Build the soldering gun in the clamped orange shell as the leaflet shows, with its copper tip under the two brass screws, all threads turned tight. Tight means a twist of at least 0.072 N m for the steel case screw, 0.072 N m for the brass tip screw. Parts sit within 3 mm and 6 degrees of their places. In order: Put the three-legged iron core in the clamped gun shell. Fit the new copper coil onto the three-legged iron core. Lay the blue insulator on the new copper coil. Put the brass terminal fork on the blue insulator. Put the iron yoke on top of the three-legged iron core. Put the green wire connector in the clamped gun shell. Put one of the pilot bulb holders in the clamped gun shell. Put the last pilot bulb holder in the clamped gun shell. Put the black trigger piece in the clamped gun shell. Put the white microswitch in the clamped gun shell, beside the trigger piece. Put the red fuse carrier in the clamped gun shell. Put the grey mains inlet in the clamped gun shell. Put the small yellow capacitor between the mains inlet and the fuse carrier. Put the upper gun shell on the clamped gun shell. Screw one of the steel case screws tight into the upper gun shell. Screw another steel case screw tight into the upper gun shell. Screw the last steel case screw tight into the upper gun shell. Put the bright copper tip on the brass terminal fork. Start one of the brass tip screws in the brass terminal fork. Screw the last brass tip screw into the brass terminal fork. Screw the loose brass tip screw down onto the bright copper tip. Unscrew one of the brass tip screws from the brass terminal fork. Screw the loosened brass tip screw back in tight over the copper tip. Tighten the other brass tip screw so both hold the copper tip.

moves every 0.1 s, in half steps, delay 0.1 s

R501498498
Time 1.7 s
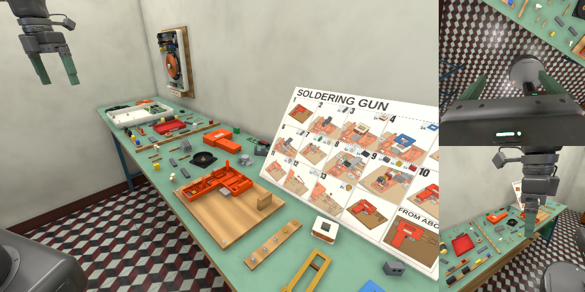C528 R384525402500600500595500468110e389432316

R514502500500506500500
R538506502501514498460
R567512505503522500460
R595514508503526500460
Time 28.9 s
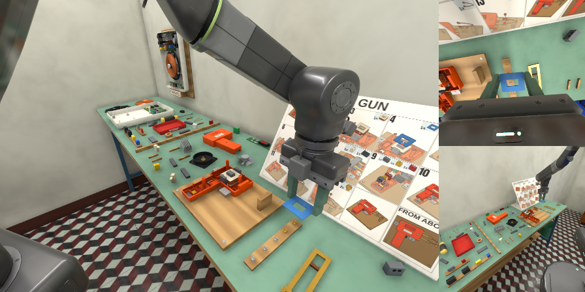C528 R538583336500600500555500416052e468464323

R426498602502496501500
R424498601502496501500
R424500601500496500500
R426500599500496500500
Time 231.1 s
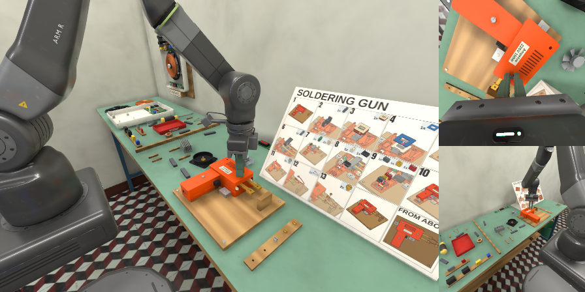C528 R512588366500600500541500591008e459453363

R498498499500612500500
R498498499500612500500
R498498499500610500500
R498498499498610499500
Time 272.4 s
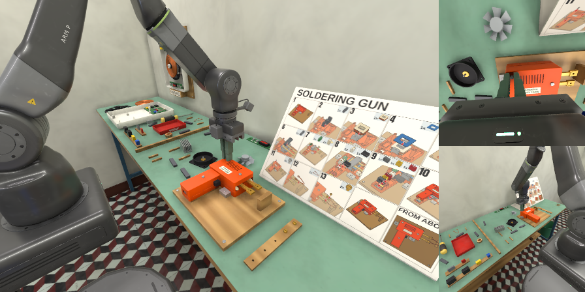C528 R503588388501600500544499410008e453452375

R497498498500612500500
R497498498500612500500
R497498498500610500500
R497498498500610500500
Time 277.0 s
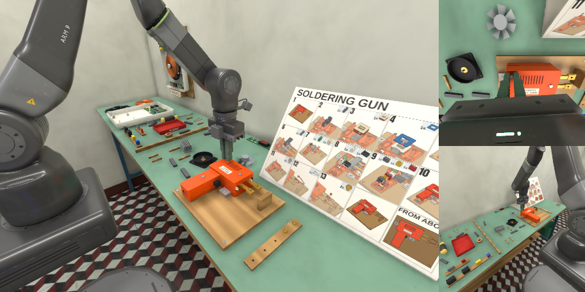C528 R503587387500600499552500415008e453452375

R498500499500608500500
R498500499501608498500
R500500497501606498500
R500500497500606500500
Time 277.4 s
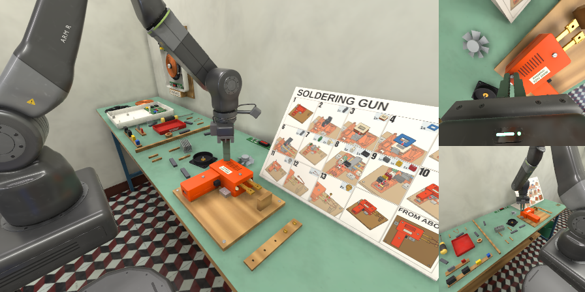C528 R503587388500600500476500403008e453452375

R500500497500608500500
R500500497498608499500
R498500496498606499500
R497500498500606500500
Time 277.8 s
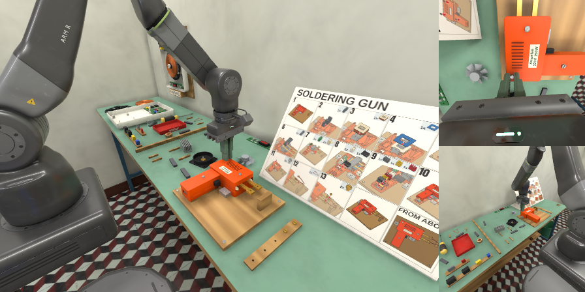C528 R503587388500600500415500448008e453452375

R497500498500608500500
R497500498500608500500
R498500496500608500500
R497500498500608500500
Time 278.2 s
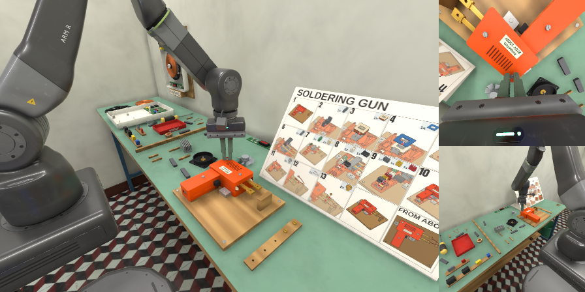C528 R503587388500600500403500523007e453452375

R498500499500600500510
R500500500500564500506
hold
R500502500500504500500
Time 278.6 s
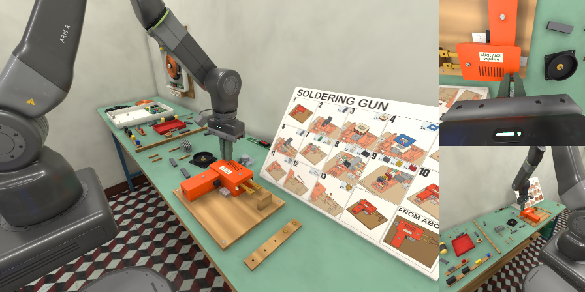C528 R503587387500600500431500573018e453452375

R497502500
R497502500
hold
hold
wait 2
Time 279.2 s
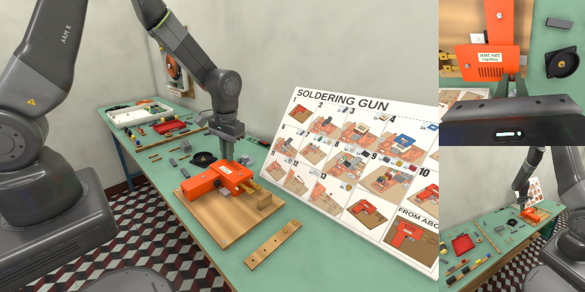C528 R503588387500600500432500573014e453453375

R498494499
R498488499
R498476499
R497470500
R497478500
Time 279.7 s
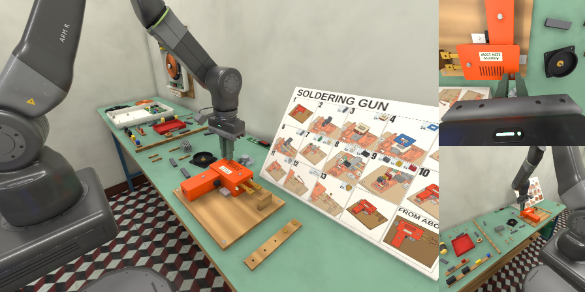C528 R503585387500600500432500573014e450450374

hold
hold
R498500499
B500501500
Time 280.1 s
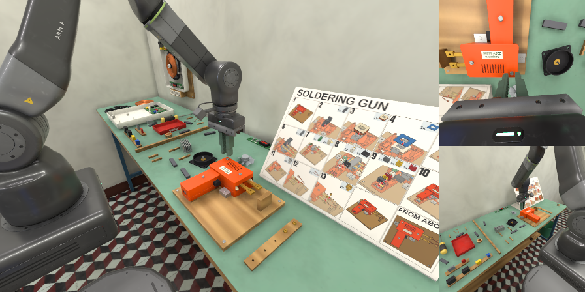C528 R503583388500600500432500573014e450450373

B500509500
B500524500
B499540500
B499550500
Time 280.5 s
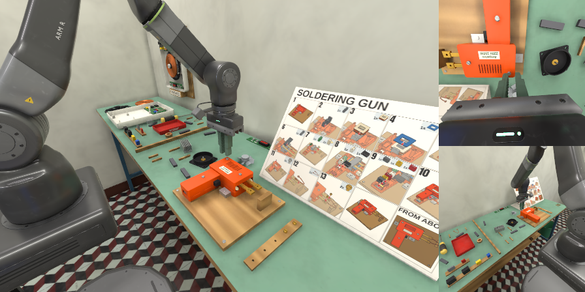C528 R500583392500600501432499573014e444450380

B499553501
B499549501
B499539500
B500524500
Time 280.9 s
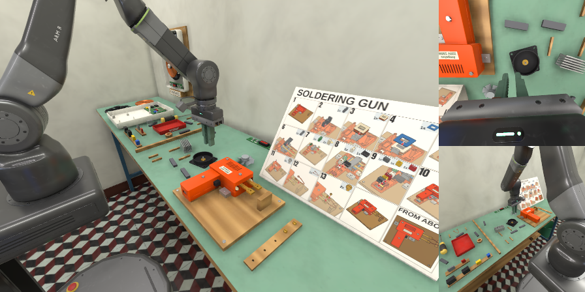C528 R485583410500600500431500573014e431450396

hold
hold
hold
hold
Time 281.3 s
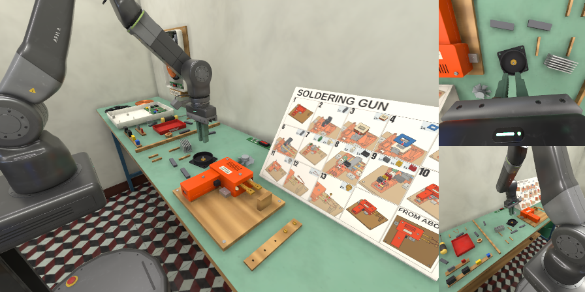C528 R484583412500600500432500573014e430450398

hold
hold
hold
R497486515500476500500
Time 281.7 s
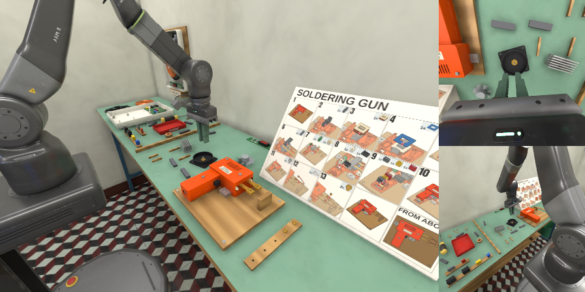C528 R483583412500600500431500573014e430450398

R492476536500452500528
R486476568500432500500
R485484595500422500500
R482492612500416500500
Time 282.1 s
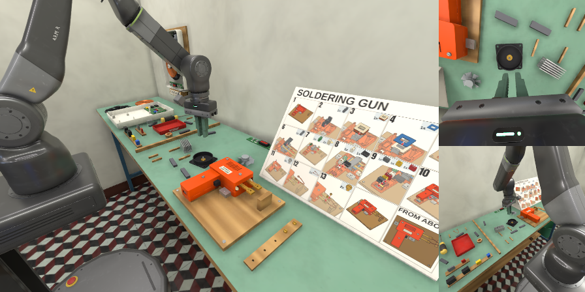C528 R482579423500600500409500542014e426449403

R480496620500416500500
R480498623500416500500
R480498623503416500500
R481498621502416501500
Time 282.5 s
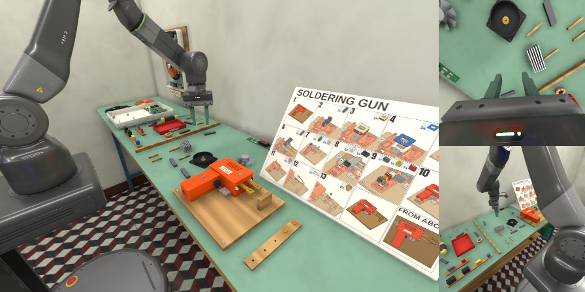C528 R477579449500600499402500481042e422454416

R481498621502416501500
R481500621502416501500
R480500620503416500500
R481498621503416500500
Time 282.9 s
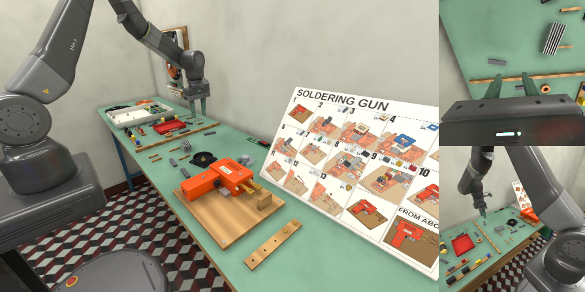C528 R473579475500600499431499427042e420462429

R481498621500414500500
R481498621500414500500
R481500621502416501500
R481506621503416500500
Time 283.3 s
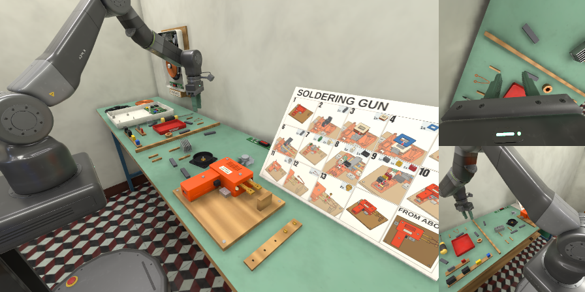C528 R469578501500600499487499401042e417474442

R480514616503416500500
R483530598502416501500
R489544575502418501500
R495548543501426498500
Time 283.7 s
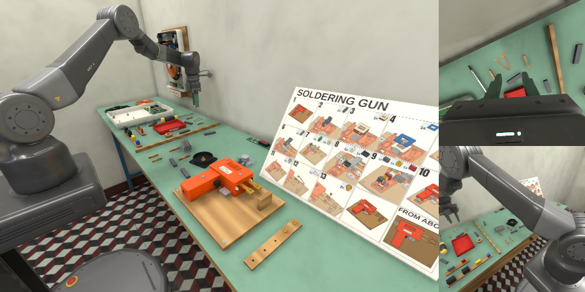C528 R464583524499600499547500412042e416493455

R497540518501440498500
R498520503502466501500
R501506498
hold
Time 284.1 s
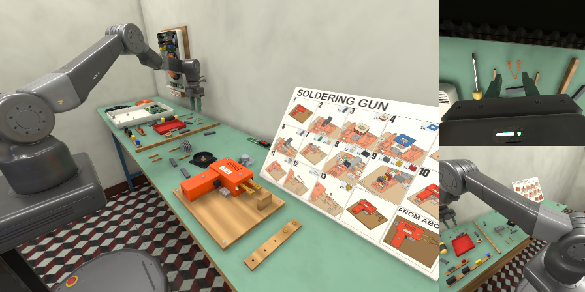C528 R464591529499600500575500434042e416498457

R500498497501500498500
hold
hold
hold
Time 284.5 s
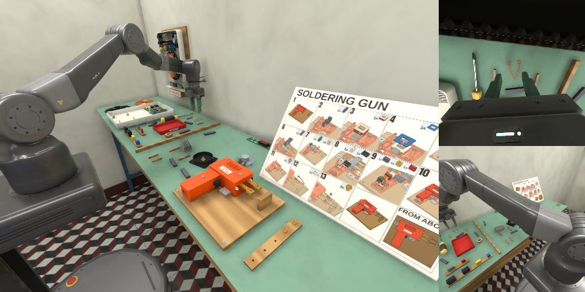C528 R464591529500600500575500434042e416497457

hold
R501498496
R502498494
hold
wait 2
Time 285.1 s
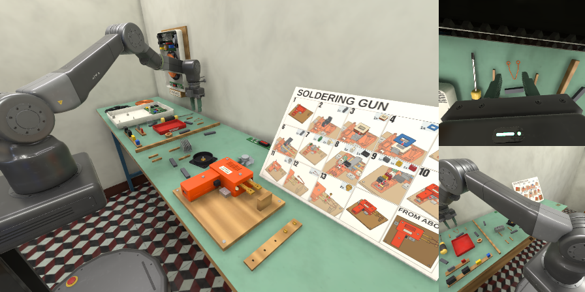C528 R464591528500600500575500434042e416497457

R500502493
R502506487
R502516490
R502526494
R501544496
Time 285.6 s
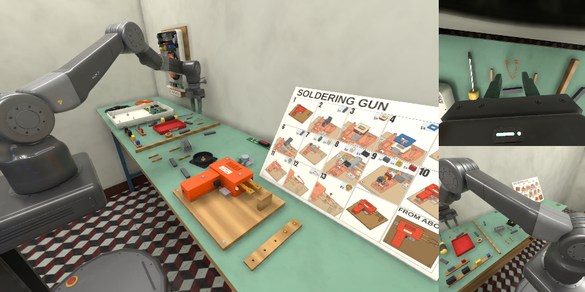C528 R465593527500600500575500434042e416498457

R500552497
R500542497
R500524497
R500510497
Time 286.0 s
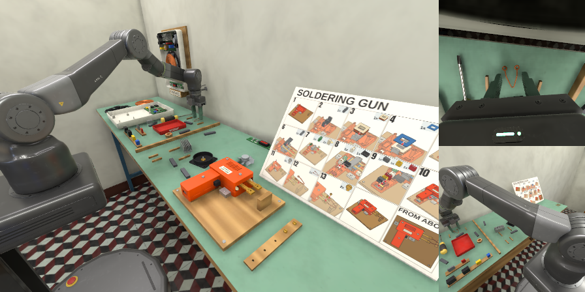C528 R465603527500600500575500434042e417503458

R500506497
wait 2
R498502499500500500495
hold
R500502497500500500495
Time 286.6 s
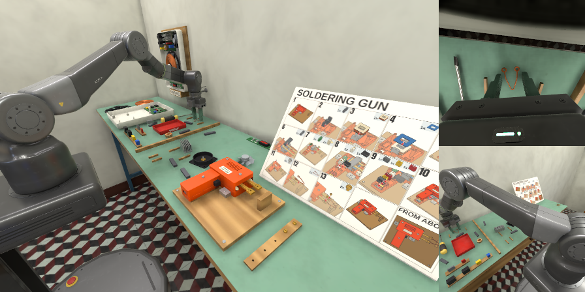C528 R465604527500600500575500434041e417503458

hold
R500502497500500500495
hold
R500502497500500500495
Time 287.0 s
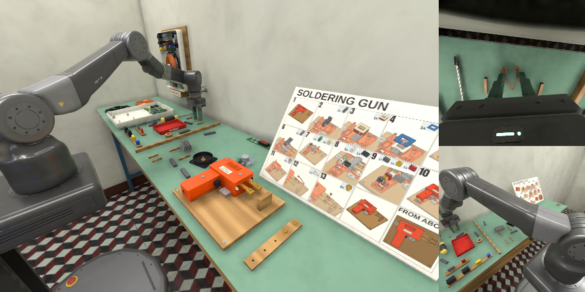C528 R465604527500600500575500434031e417503458

hold
R500502497500500500495
hold
R500502497500500500495
